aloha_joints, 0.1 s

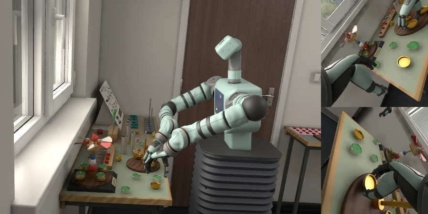R joints 67 15 -75 95 50 -83 71, 435 115 40, 13 -12 -98, 69 72 1, 39, tips 13 12 105, 21 63 105, 5 63 105. L joints 56 104 -78 120 85 -24 20, 420 382 113, 0 0 -100, -91 42 0, 61, tips 12 -2 105, 20 -76 105, 5 -76 105. Torso joints 241. Base. Camera 532 1634 689, -8 -97 -23, -99 6 9
[0.986, 1.822, -1.355, 2.094, 1.481, -0.417, 0.357, 0.75, 0.012, -0.002, 0.105, 0.020, -0.076, 0.105, 0.005, -0.076, 0.105, 1.170, 0.260, -1.308, 1.655, 0.866, -1.446, 1.244, 0.48, 0.013, 0.012, 0.105, 0.021, 0.063, 0.105, 0.005, 0.063, 0.105, 0.241, 0.000, 0.000, 0.000]

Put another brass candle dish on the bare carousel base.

[0.986, 1.822, -1.355, 2.095, 1.480, -0.418, 0.359, 0.75, 0.012, -0.003, 0.105, 0.020, -0.075, 0.105, 0.005, -0.076, 0.105, 1.166, 0.259, -1.310, 1.651, 0.860, -1.441, 1.243, 0.30, 0.014, 0.027, 0.103, 0.020, 0.055, 0.104, 0.005, 0.056, 0.103, 0.241, 0.000, 0.000, 0.000]
